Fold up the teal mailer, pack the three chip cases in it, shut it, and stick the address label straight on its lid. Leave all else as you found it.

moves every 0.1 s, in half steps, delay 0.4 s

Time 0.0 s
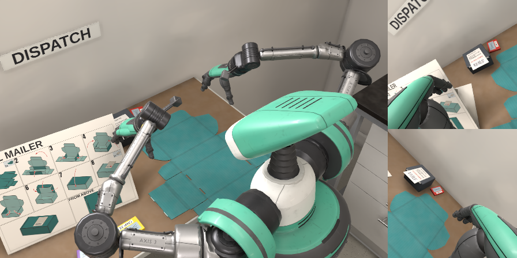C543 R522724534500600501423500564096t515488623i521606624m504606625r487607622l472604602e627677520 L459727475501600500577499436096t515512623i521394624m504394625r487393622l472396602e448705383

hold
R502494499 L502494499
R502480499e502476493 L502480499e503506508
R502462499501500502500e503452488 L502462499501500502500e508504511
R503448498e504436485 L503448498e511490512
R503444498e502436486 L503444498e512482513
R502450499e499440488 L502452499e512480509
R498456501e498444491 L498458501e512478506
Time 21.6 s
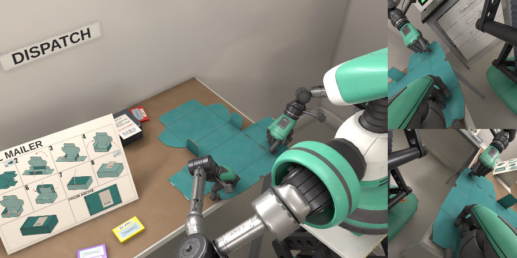C543 R583780523505600503424506435028t517516608i516575608m506543574r490540566l478539560e678710532 L528780471495600496424494435029t517484608i516425608m506456574r490459566l479461560e506719377

R456474460485498516500t498508496 L542476534511502482500t499493497
R452492458t499507497 L546490539508502487500
R454508461 L543502538
R458514466t501499501 L540510535
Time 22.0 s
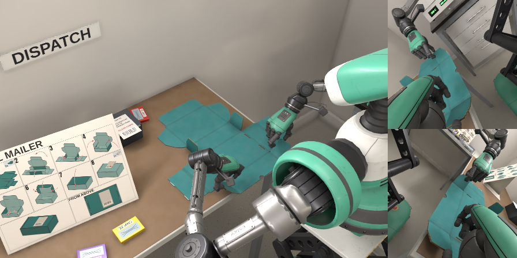C543 R580771521496600498423496436030t517514608i516575608m506543574r490540566l478539560e679708532 L531770473502600503424504435029t517485607i516425608m506456574r490459566l479461560e505718377

R466518470t501496502 L535514531t500503502
R476532481t501495503e476518501 L525532521t500505502
R485544486498500501500t500496502 L515546514t501505502
R492548493t499496502 L508550504t500504501
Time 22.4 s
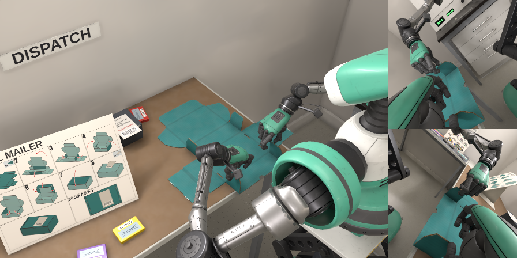C543 R571766513490599492425487436019t516525603i516575608m506543574r490540566l478539560e675711533 L540766481510599509424513436020t516476604i516425608m506456574r490459566l479461560e507722382

R498544497 L504544502t500503501
R499536498t499498501 L501536502t501502501
R500528500 L501528502t500501501
R500516500t500499500 L500516500
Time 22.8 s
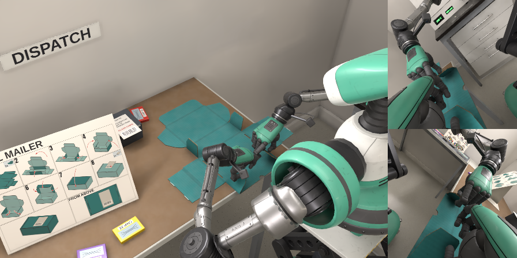C543 R565772508490599491425486436024t517521606i516575608m506543574r490540566l478539560e669716533 L546772486510599508424513436024t516480605i516425608m506456574r490459566l479461560e509727387

R501506502 L499502498
R501488502t501498501 L499482498e490488497
R505466504 L495462496
R519450516 L479450485
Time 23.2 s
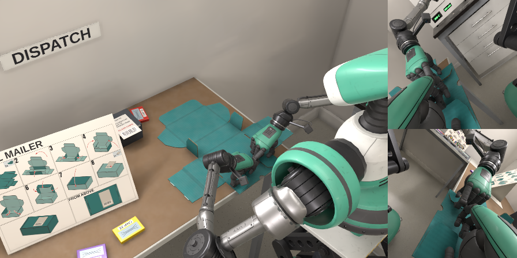C543 R565780508489599491425486436026t516519606i516575608m506543574r490540566l478539560e668719532 L546780486510599509424514436027t517482606i516425608m506456574r490459566l479461560e511730387

R537448530 L465448469
R551446539t500501500 L449448458t500499500
R557448547498500501500 L438450456
R551456567 L417456471
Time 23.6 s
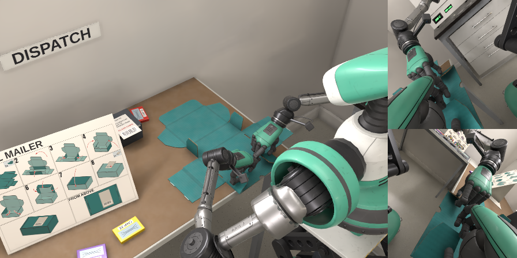C543 R566775509489599491425486436027t516517607i516575608m506543574r490540566l478539560e669717532 L545775485510599509424514436027t516483607i516425608m506456574r490459566l479461560e509728386

R540466585t500501499 L397468488
R532484601 L384486498
R526504607500500500500e495492506 L383506499
R524526607 L386526500
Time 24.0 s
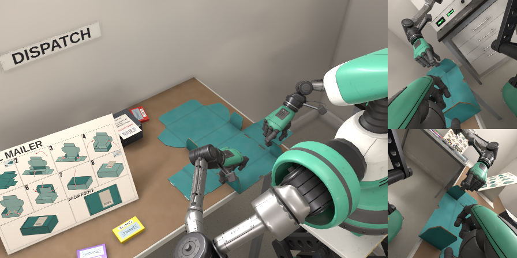C543 R577764518489599491425486436027t516518607i516575608m506543574r490540566l478539560e679709532 L534764477510599509424514436026t516482607i516425608m506456574r490459566l479461560e506719378

R522544601 L394544501
R515570581 L415570503
R508584558 L442584503
R502560530 L470560502
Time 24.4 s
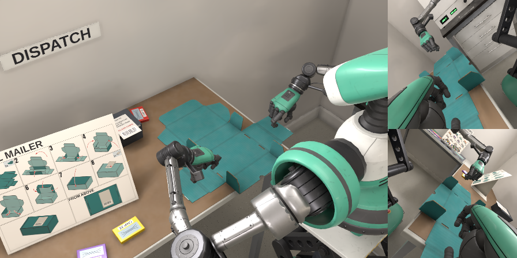C543 R584763539489599491425485436026t517518606i516575608m506543574r490540566l478539560e682705533 L510762476511599509425514436026t516482607i516425608m506456574r490459566l479461560e503715378

R500522510 L490522500
L500502497
L503500498500500500500
L502500499
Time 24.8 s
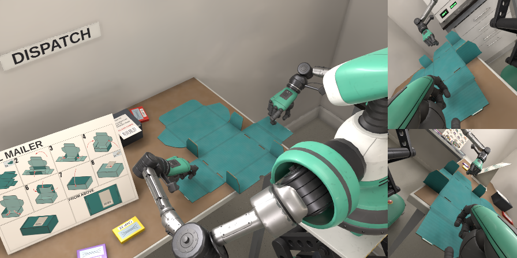C543 R586777555489599490425485436026t517518606i516575608m506543574r490540566l478539560e675711534 L493777476511599509425514436026t516482607i516425608m506456574r490459566l479461560e504720386

hold
R500502500 L500502500
R500516497 L501516502
R499530496 L502528503
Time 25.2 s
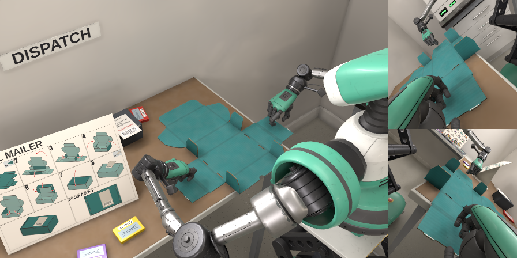C543 R586778555489599491425486436026t517518606i516575608m506543574r490540566l478539560e673712533 L493778476511599509425514436026t516482607i516425608m506456574r490459566l479461560e504721387

R491526492 L508522507
R486510488 L513508511
R487500489 L515504511496500505500
R490500493502500499500 L513504511493500508500
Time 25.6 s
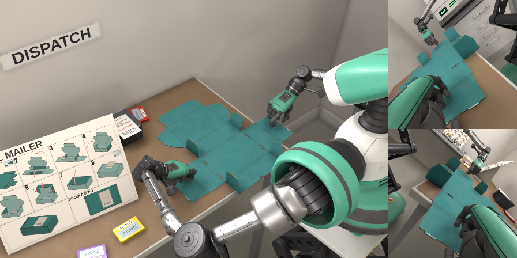C543 R586780555489599491425486436026t517518606i516575608m506543574r490540566l478539560e673712533 L493779476511599509425514436026t516482607i516425608m506456574r490459566l479461560e505722387

R492496496504500495500 L510502507492500509500t500499500
R495492496508500491500t500501500 L509498506492500509500
R494490495512500486500 L508494504489500513500t500497499e491486504
R495488494514500485500t500503499 L506488505487500517500
